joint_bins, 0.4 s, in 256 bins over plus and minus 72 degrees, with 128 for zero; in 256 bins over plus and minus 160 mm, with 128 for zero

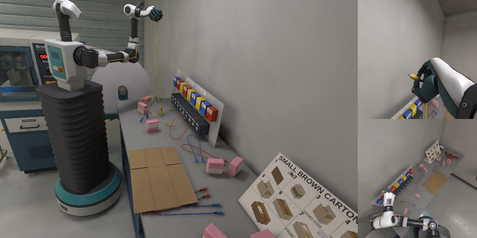R joints 82 6 94 -73 -93 37, 405 -442 721, 46 -69 -56, -30 -71 63, 0, tips 19 37 105, 19 57 107, 7 43 65, -9 41 58, -20 38 54. Torso joints 435. Base. Camera -839 -1268 764, 79 39 -47, 49 -87 9

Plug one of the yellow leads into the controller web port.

128 128 128 128 128 127 0 128 128 128 128 128 128 128 128 128 128 128 128 128 128 128 128 128 128 128
